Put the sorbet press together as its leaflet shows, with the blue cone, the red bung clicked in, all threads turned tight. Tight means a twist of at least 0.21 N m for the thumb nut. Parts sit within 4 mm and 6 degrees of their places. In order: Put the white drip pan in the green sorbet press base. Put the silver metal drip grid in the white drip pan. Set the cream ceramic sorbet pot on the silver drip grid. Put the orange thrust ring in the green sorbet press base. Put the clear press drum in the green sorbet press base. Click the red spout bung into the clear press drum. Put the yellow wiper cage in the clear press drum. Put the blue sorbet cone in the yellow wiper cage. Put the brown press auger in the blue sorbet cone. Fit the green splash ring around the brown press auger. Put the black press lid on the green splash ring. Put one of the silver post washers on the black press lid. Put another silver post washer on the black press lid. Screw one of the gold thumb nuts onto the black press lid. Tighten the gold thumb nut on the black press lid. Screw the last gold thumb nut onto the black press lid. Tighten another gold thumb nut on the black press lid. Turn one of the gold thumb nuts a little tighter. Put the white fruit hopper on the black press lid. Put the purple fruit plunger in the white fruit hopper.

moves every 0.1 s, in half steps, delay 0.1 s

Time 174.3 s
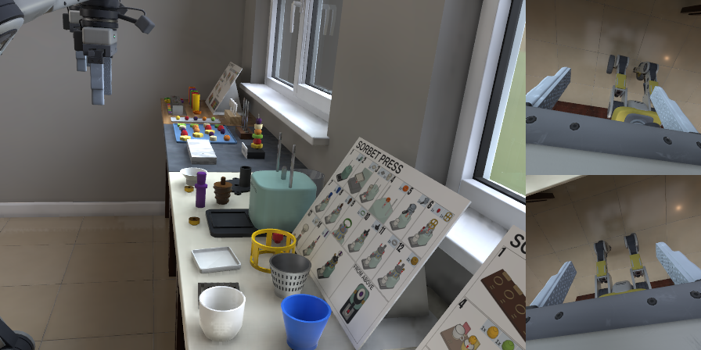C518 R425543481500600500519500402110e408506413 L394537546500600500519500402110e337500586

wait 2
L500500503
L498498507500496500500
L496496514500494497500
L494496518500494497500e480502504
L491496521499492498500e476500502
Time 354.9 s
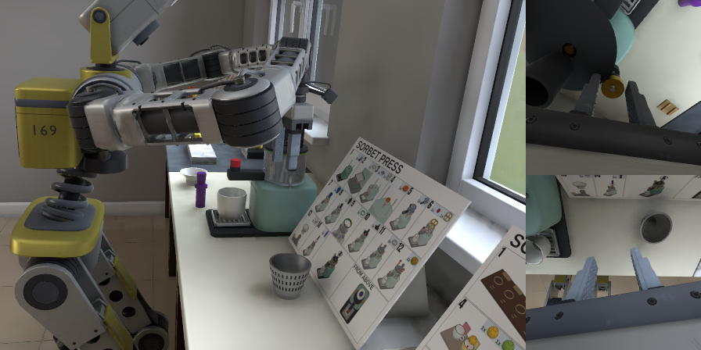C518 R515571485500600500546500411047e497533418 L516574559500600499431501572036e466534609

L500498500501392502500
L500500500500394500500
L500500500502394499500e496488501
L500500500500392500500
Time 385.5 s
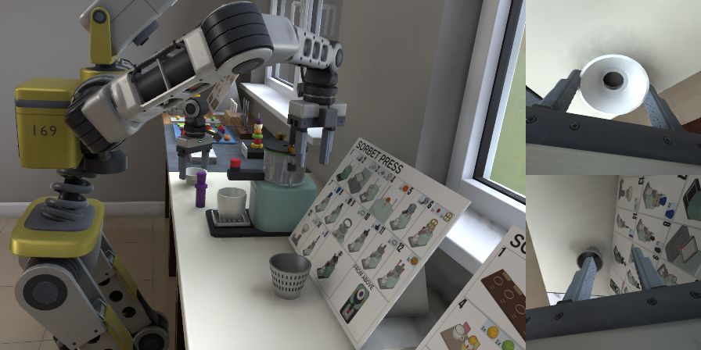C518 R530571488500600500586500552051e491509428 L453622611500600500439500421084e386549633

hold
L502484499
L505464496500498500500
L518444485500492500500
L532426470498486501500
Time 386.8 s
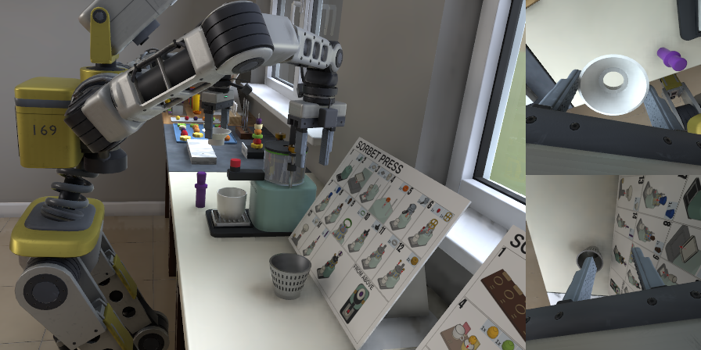C518 R530571488500600500586500552051e491509428 L472581594500600500463500407084e415541636

L551422452500480500500
L553426451500478500500
L558432448500476500500
L562438443499476498500
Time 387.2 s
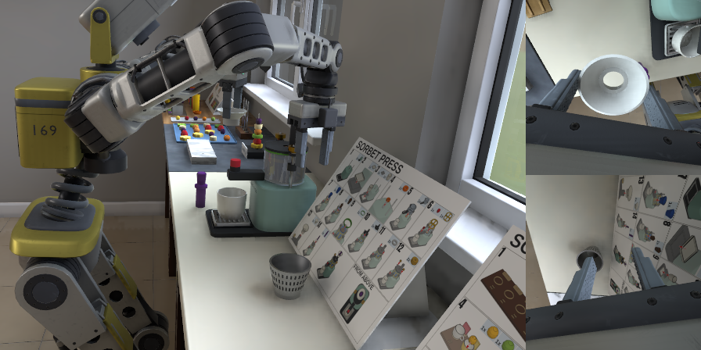C518 R530571488500600500586500552051e491509428 L483564583500600500478500402084e433529630

L566448439499474498500e570452446
L569458437500472500500e559442437
L572470434500470500500e557448431
L576480431500468497500e560466429
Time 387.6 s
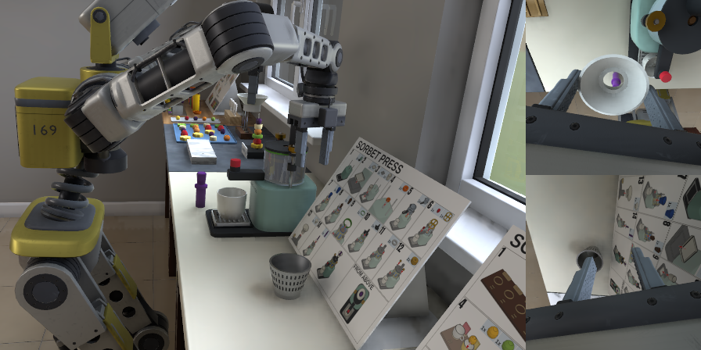C518 R530570488500600500586500552051e491509428 L496553572499600500496500400084e449518618

L577492430500468497500e562478425
L577500430499470498500e559486421
L576502431499470498500
L571504438500472497500
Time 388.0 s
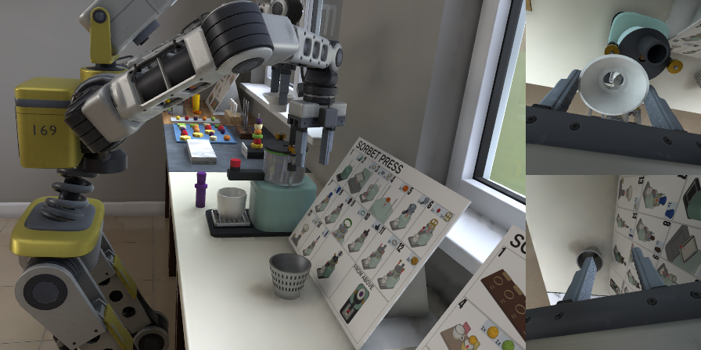C518 R530570488500600500586500552051e491509428 L514549554499600500523500403084e462512600

L548512457502482499500
L523518481500490500500
L509514495499496498500
hold
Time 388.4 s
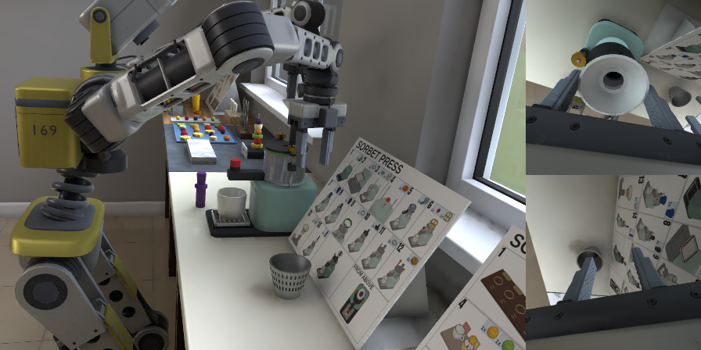C518 R530571488500600500586500552051e491509428 L525551544499600500537500407084e470512587

hold
hold
L501514502
L500526500
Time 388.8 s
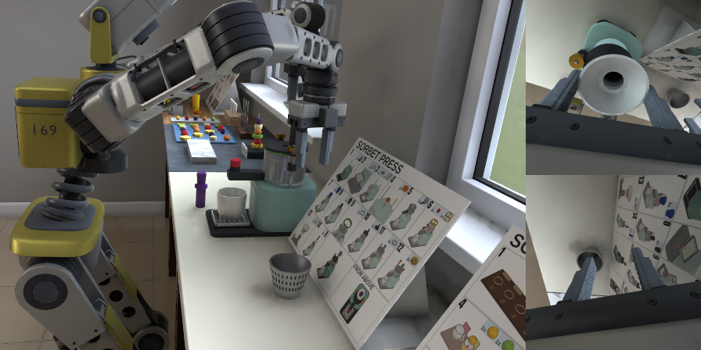C518 R530571488500600500586500552051e491509428 L525552544500600500538500407084e470513588

L500526500
L500520500
L500512500
hold
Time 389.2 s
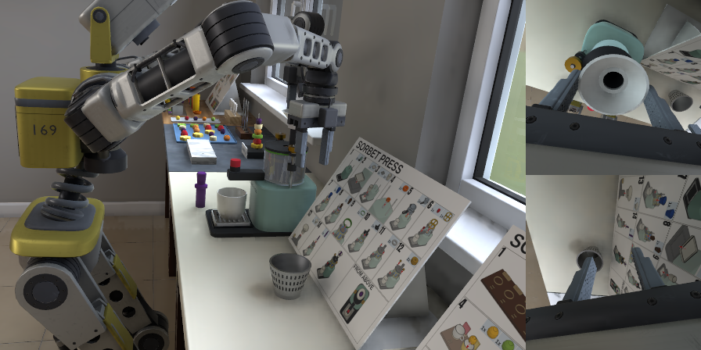C518 R530571488500600500586500552051e491509428 L525557544500600500538500407084e471515589

hold
L500502500500500500514
hold
hold
hold
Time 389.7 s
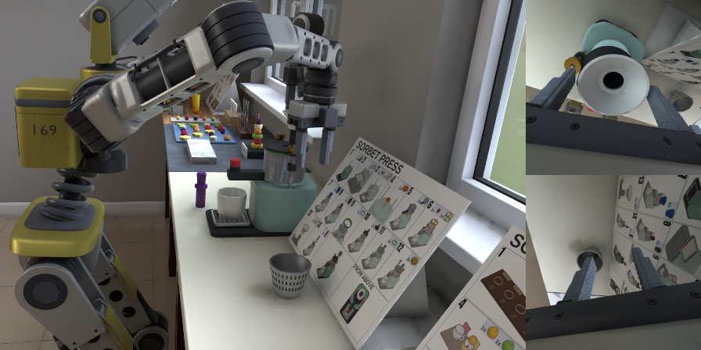C518 R530571488500600500586500552051e491509428 L525558544500600500538500407098e471515589

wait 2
L500484500
L498464501
L489440512500500503500e486472493
L474430525498500504460e477468506
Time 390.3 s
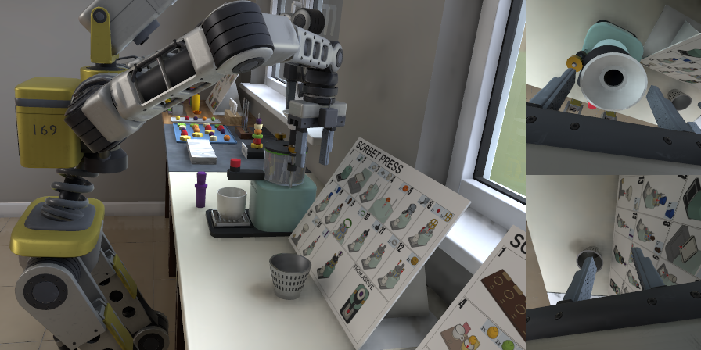C518 R530571488500600500586500552051e491509428 L525554544500600500538500407098e471514589

L448458544496500508460e468482543
L428498555496500511464
L422532550498500510500
L420556536496500508500
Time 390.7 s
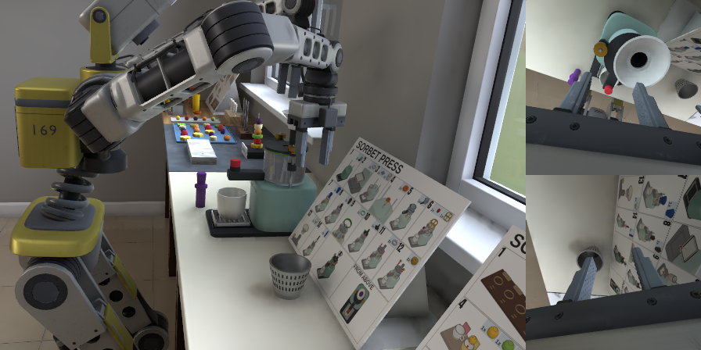C518 R530570488500600500586500552051e491509428 L515545552495600498538500407050e464510597

L420570523496500508500
L423576517
L425578513498500504500e460530552
L427578509497500505500e462530545
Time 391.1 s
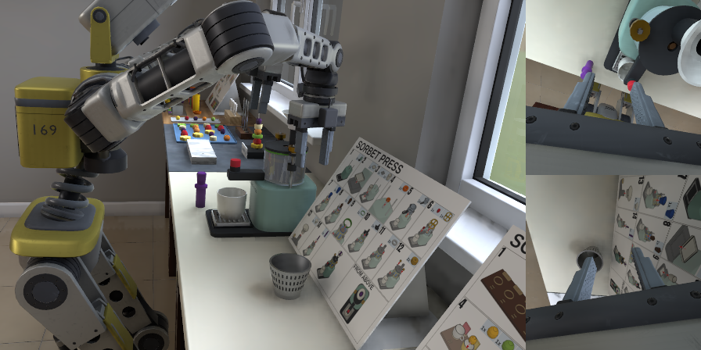C518 R530571488500600500586500552051e491509428 L498559559490599496538500407050e455517613

L428578508498500507500e465532540
L430578509
L430578509498500504500
L428578508498500504500
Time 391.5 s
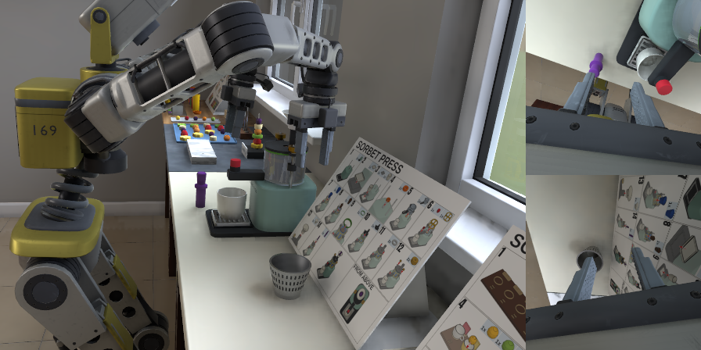C518 R530571488500600500586500552051e491509428 L482577561487599495538500407050e446524622

L431576508498500504500
L437572509498500504500
L457556505
L481538503
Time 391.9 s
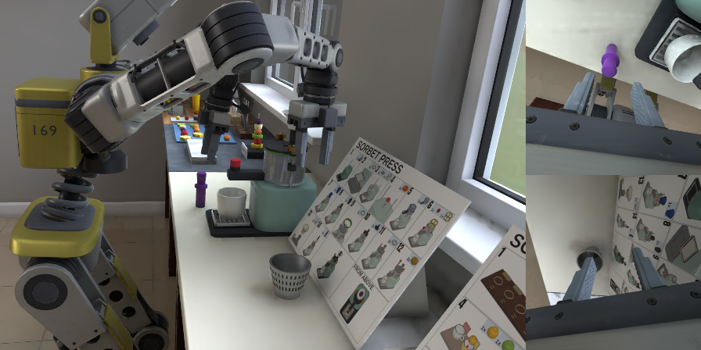C518 R530571488500600500586500552051e491509428 L468592563485599494538500407050e439533629

L496520501
hold
hold
hold
L502516499
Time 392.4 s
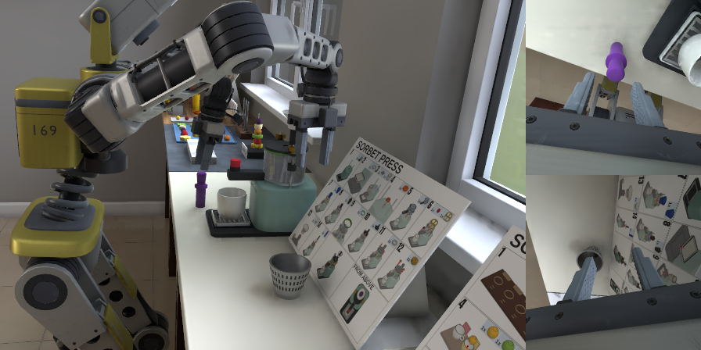C518 R530571488500600500586500552051e491509428 L464599563484598493538500407050e438536630

L502532496e510506497
L500538497
L502534499
L500522500
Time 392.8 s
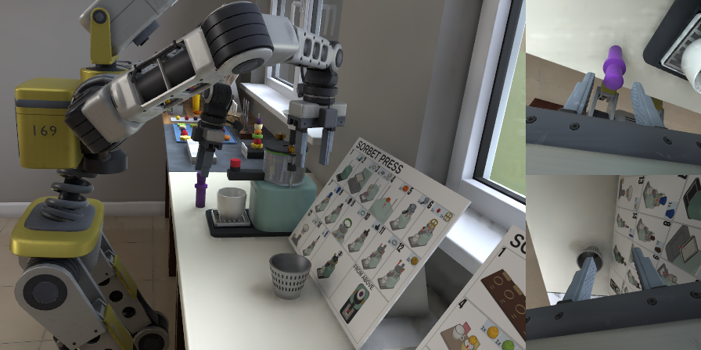C518 R530571488500600500586500552051e491509428 L464605563484598493538500407050e440537629

hold
hold
L500500500500500500467
hold
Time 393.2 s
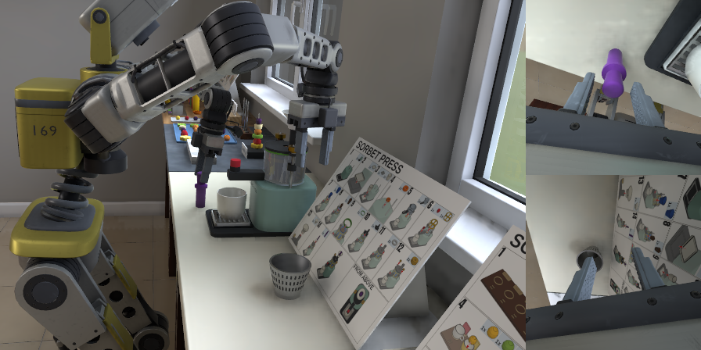C518 R530571488500600500586500552051e491509428 L464607563484598493538500407050e440539629

hold
hold
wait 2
L500484500500500500490
L497466500
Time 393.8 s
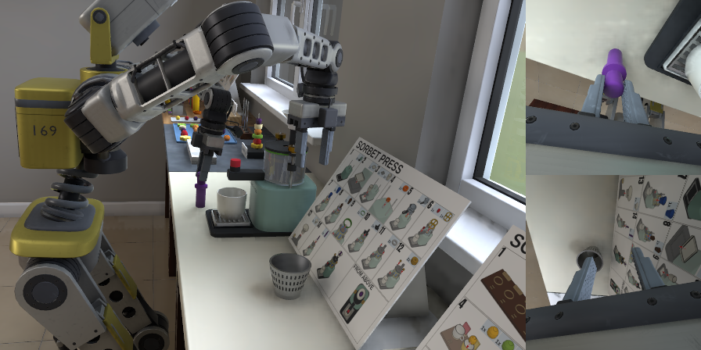C518 R530571488500600500586500552051e491509428 L464607563484598493538500407025e440539629

L485442504
L475420511500498500500
L483408511500496500500
L502406506501492502500e483460499
